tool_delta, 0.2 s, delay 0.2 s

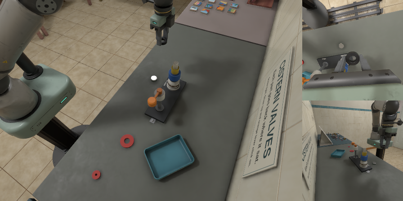R 30 448 618, -1 100 0, 58 0 82, 41. Camera 646, -4 83 55, 100 4 0

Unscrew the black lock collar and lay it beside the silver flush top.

R508505593500500525490
